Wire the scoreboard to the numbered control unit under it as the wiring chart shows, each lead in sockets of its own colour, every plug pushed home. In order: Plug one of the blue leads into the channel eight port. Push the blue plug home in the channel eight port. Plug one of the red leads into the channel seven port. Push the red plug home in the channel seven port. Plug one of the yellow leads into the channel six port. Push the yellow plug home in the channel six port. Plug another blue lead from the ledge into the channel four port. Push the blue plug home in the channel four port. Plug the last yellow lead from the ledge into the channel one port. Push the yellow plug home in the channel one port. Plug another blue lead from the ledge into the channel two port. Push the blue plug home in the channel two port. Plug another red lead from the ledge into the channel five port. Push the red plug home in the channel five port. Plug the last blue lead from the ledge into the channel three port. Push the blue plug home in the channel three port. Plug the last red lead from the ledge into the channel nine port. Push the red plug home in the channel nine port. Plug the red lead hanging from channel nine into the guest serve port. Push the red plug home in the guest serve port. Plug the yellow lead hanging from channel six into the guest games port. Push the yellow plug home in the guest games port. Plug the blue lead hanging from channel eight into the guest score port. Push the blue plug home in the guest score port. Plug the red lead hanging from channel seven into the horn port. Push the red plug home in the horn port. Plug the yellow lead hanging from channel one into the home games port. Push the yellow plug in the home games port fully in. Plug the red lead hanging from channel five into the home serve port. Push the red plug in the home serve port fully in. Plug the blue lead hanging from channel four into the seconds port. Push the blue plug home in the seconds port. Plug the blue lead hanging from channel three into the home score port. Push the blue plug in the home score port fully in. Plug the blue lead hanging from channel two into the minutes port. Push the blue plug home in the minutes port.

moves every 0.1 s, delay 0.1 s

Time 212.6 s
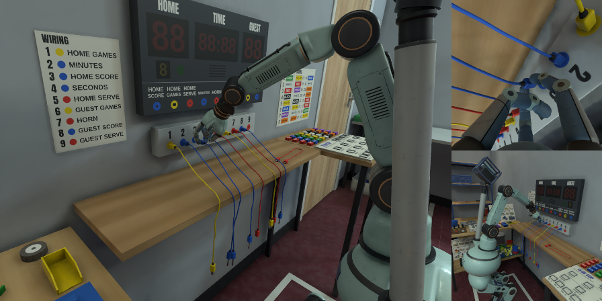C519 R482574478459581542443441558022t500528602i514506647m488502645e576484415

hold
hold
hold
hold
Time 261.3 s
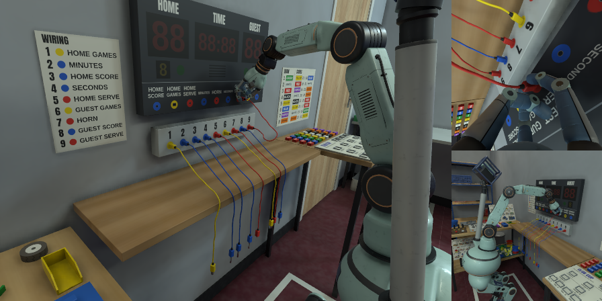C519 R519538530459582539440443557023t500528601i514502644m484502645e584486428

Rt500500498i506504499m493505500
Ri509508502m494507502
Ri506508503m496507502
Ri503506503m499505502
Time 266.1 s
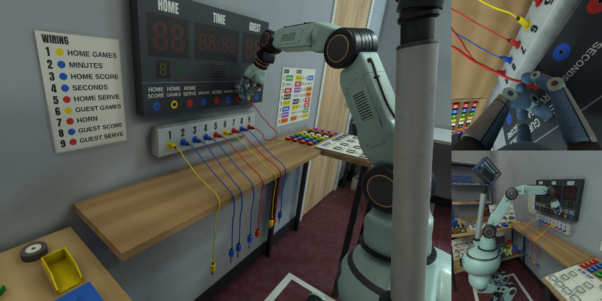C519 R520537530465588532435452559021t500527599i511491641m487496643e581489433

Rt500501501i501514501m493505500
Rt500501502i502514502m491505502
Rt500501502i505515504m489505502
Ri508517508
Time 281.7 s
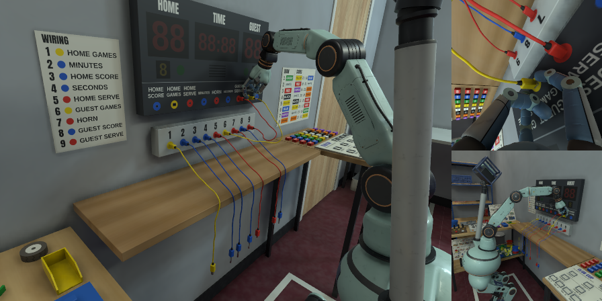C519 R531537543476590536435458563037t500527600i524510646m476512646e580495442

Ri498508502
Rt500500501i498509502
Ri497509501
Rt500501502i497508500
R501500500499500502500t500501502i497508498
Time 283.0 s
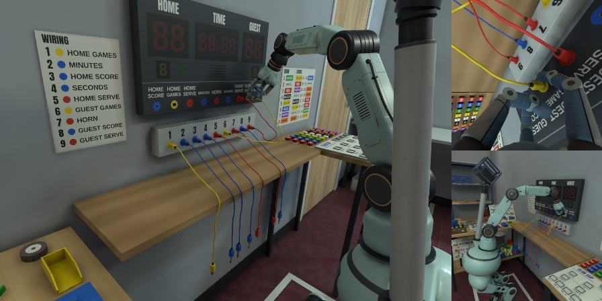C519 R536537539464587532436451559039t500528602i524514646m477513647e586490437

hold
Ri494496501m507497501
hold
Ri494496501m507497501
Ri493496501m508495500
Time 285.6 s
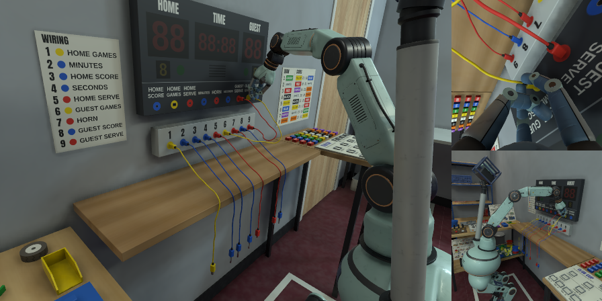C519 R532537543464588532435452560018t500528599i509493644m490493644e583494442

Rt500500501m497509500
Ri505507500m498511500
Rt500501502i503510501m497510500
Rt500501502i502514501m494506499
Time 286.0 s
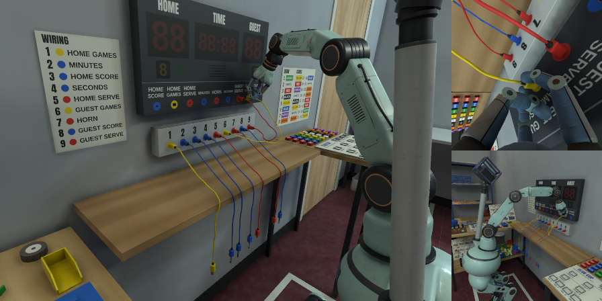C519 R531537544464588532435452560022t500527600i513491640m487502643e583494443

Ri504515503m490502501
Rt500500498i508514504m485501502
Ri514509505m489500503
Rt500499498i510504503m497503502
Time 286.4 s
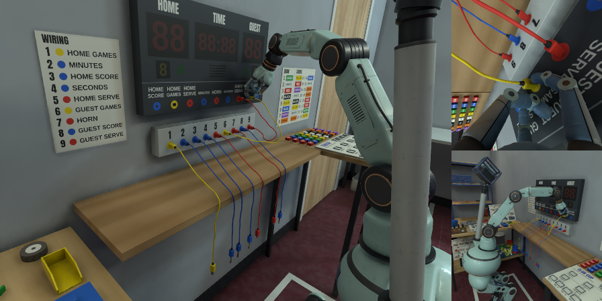C519 R531537544464588532436452559035t500528600i519509645m474505644e583494443

Ri503501501m503505502
Ri498501500m504506501
Rt500500501i497501500m503505501
Ri498501500m502503500
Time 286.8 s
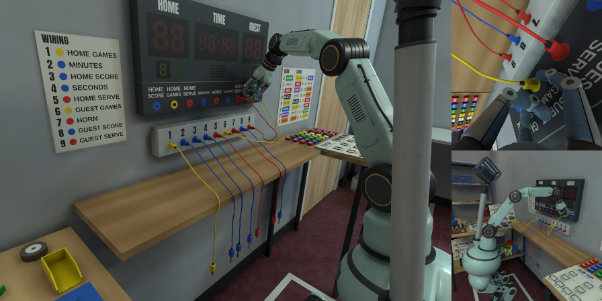C519 R531537544464588532436452559039t500527599i525512647m475511646e583494443

R501496498t500501502
R504493496499501500500t500501502
R512491490496503501500
R521491483493505502500t500500501
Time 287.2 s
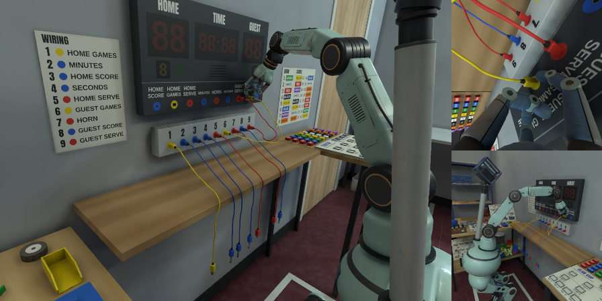C519 R532536543464588532436452561039t500528602i524513647m477513646e583494442

R531493474489508503500
R539497467484511503500
R544503463480514504500
R547509462478516504500
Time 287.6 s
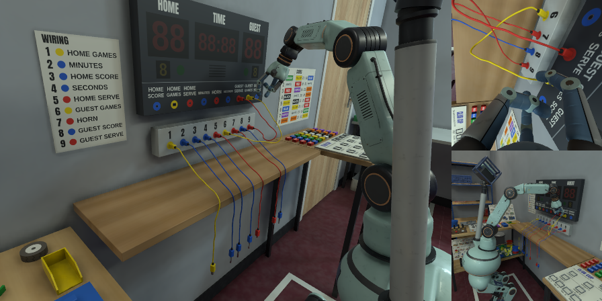C519 R546533530463591520448462577039t500528602i524513647m477513646e589488435

R546515463477518504500
R544520466475520505500
R541526469474521505500
R538531473474521505500
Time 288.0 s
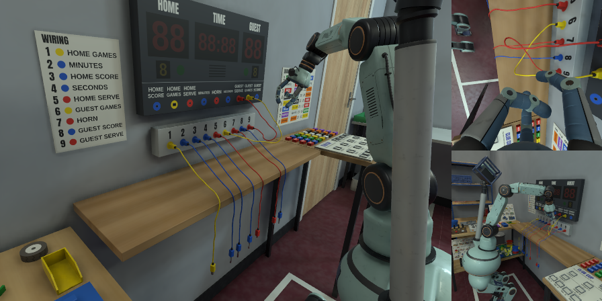C519 R565540514457590500475488596039t500528602i524513647m477513646e594483427

R532536478474522505500
R528541483475523505500
R524547487476523505500
R520552489476522505500
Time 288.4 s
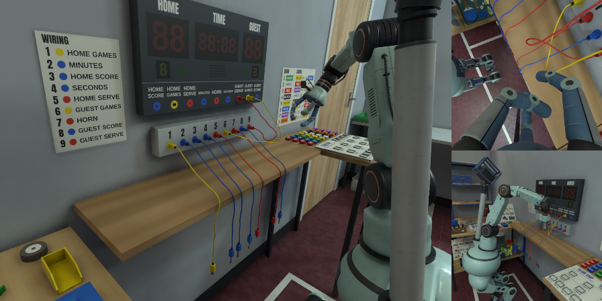C519 R578556504446583484508524597039t500528602i524513647m477513646e598484430

R516556492477522504500
R514560494478522504500
R511563496479522504500
R509564498480521503500
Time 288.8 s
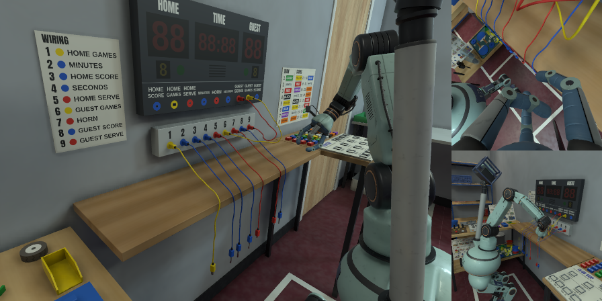C519 R584581500433571477534556575039t500528602i524513647m477513646e603490442

R506564499482519503500
R505566499483519503500
R504564500484518503500
R503566500485517503500
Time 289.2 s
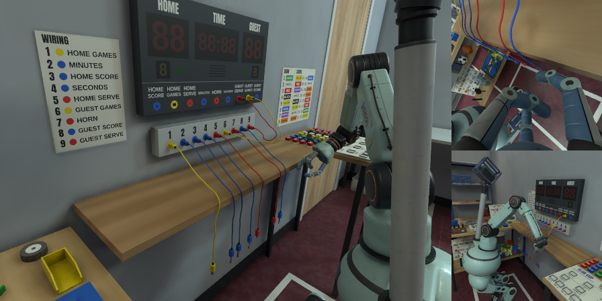C519 R587609500423561480548576545039t500528602i524513647m477513646e610503458

R501565500486516502500
R499562500487514502500
R495560500490512502500
R492555499493509501500
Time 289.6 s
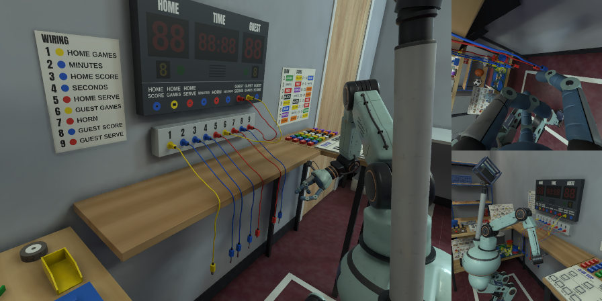C519 R587636500416553485551585516039t500528602i524513647m477513646e617523474

R488543498496506500500
R486535498498503500500
R489523498
R493514498
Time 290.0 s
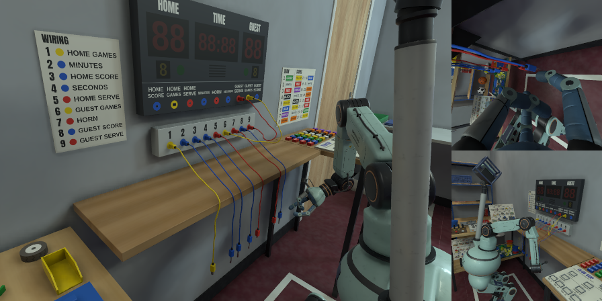C519 R581654499415551488550586507039t500528602i524513647m477513646e617540481

R496506499
hold
hold
hold
hold
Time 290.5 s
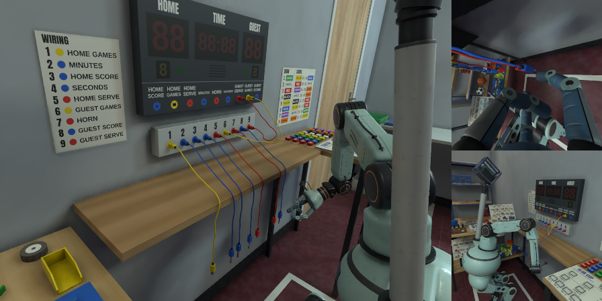C519 R580656499415551488551586508038t500528602i524513647m477513646e616542482

hold
R498501501499497500500
R496502503499493500500
R493503506499487500500
R491503507498482500500
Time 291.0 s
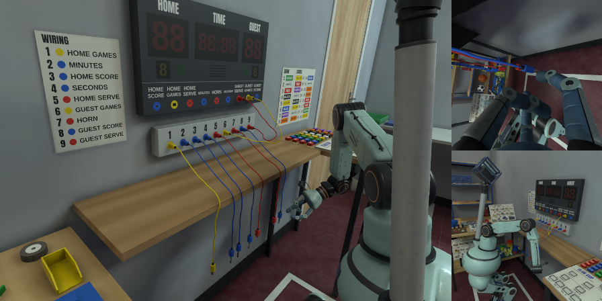C519 R579657499416551484550586509039t500528602i524513647m477513646e615544483

R489504507497480500500
R488504506498480500500
R488503503498485500500
R488502499499490501500
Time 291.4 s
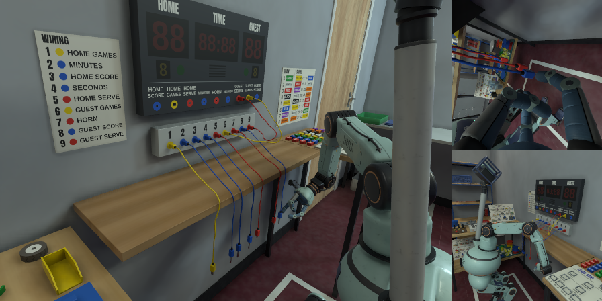C519 R575658502424550459546587521039t500528602i524513647m477513646e609552485

R489501496
R489500494500499500500
R491499494
R495500496
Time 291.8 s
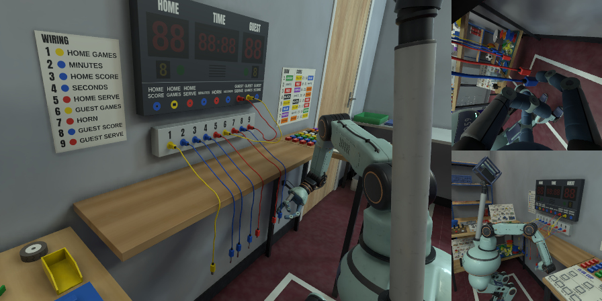C519 R570659500428549452543587524039t500528602i524513647m477513646e605554485

R498500499
hold
hold
Ri493497501m507497501
Ri490495499m509495499
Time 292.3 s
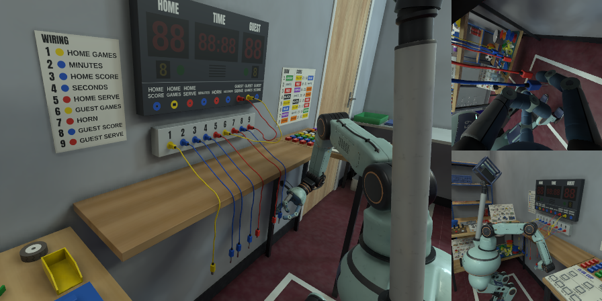C519 R569659499428549452543587524039t500528602i524513647m477513646e604554485

Ri490495498m510495498
Ri489494496m511494496
Ri489494496m510494497
Ri489494496m510495497
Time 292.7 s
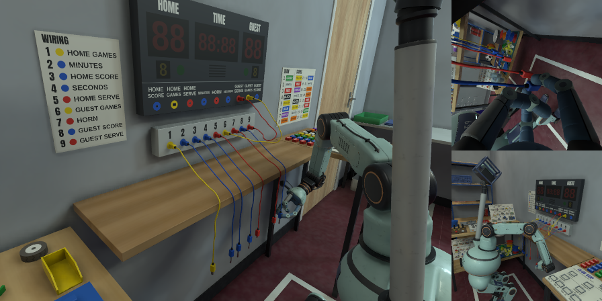C519 R569659499428549452543587524024t500528602i514508646m486508645e604554485

Ri489496495m512496496
Rm513498495
Ri489498496
Rt500500499i489499496
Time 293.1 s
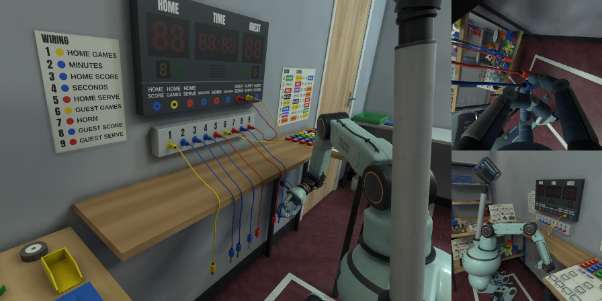C519 R569659499428549452543587524021t500528602i513504646m487504646e604554485

Rt500500498
hold
R500500499
R504498497
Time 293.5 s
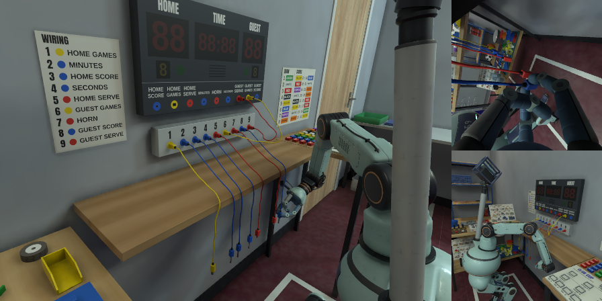C519 R569659499428549452543587524021t500528600i513504646m487504646e604554485

R508496495
R515494491
R521492487
R527486484501500499500
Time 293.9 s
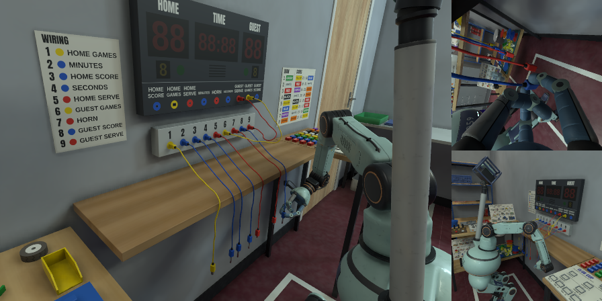C519 R573657496428549452543587524021t500528600i513504646m487504646e606551485

R531480483503501497500
R531471485505502494500
R529461488508503490500
R525451492511504484500
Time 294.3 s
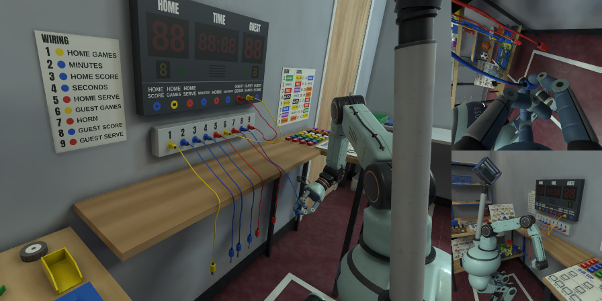C519 R586647489430557457550582527021t500528600i513504646m487504646e612537481

R522443495513505480500
R518439500513505478500
R515435505513503476500
R509437511512499476500
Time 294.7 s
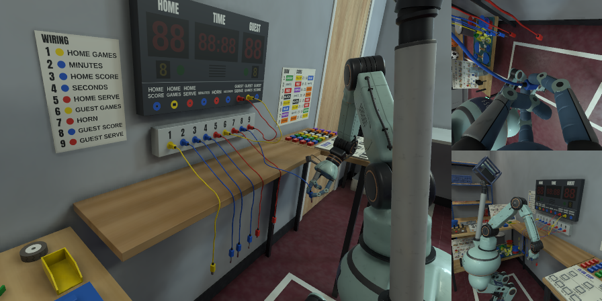C519 R596623488448582475573558536021t500528600i513504646m487504646e609505461

R502439518513494477500
R496441525514489477500
R492442530515485477500
R490444532516482478500
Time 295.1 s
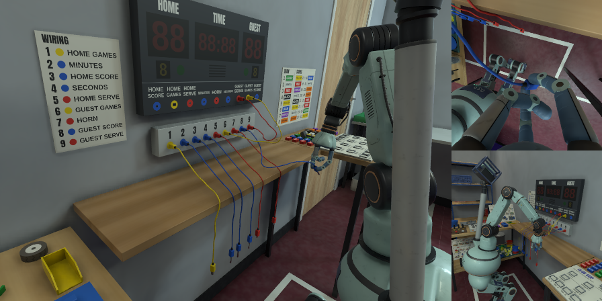C519 R597597497481598490582521553021t500528600i513504646m487504646e598487436

R489444533517481479500
R488445533518480482500
R487447531518479485500
R485448527516476488500
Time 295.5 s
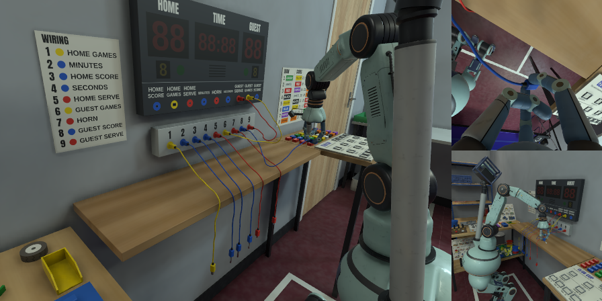C519 R594573512510599514564483575021t500528600i513504646m487504646e593482423

R483447524514473491500
R480450520510472495500
R478451518507470497500
R475451517505467499500
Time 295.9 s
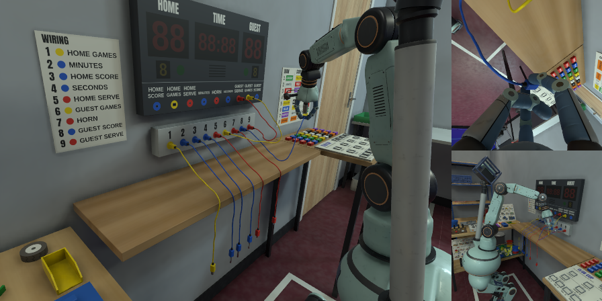C519 R586551523511593536527462589021t500528600i513504646m487504646e593480416

R474452517504466500500
R473461519503466500500
R471472522503466500500
R469487524502467501500
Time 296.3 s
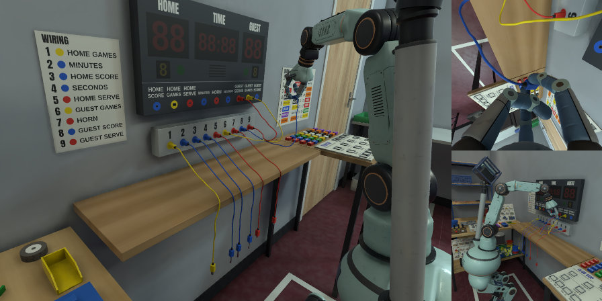C519 R574532531491590542481457588021t500528600i513504646m487504646e593480418

R466499526501467501500
R466511527501471501500
R468518526501475501500
R474517521500482501500
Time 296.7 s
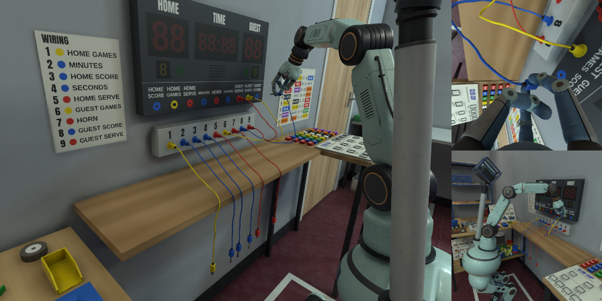C519 R559533542473589536445455570021t500528600i513504646m487504646e591487433

R480513517500488501500
R487508511
R493504506
hold
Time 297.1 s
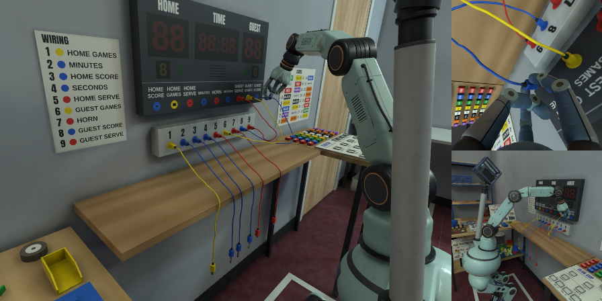C519 R552537549467589531435455561021t500528600i513504646m487504646e589494445

hold
R500500500500499500500
hold
hold
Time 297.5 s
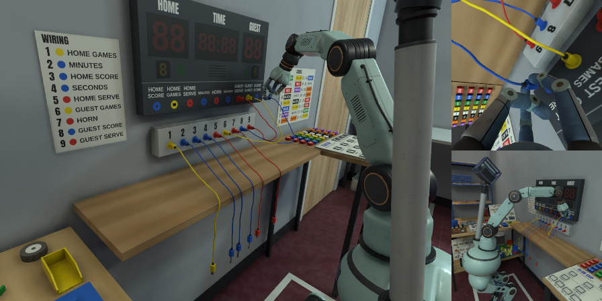C519 R551538549467589531435455561021t500528600i513504646m487504646e589494445

hold
hold
hold
hold
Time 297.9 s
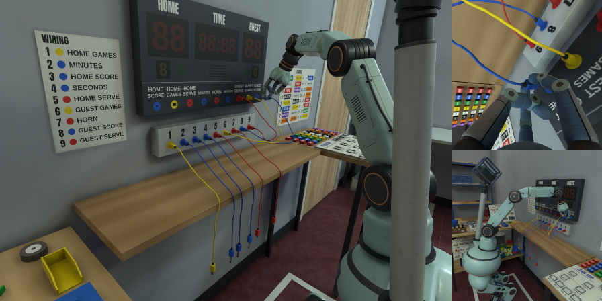C519 R551538549467589531435455561021t500528600i513504646m487504646e589494445

hold
hold
R499501501503499503500
R498501502505498506500
R498501502506498507500
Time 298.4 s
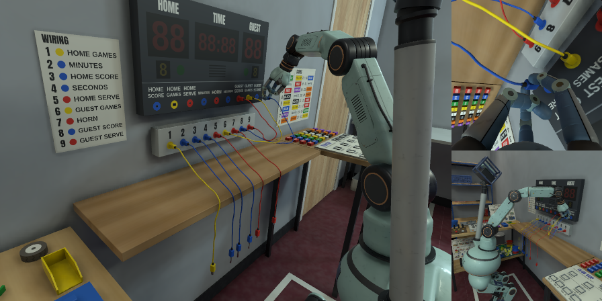C519 R551538549464587533435451559021t500528600i513504646m487504646e589494444

R498501502505499506500
R499501501503499503500
hold
hold
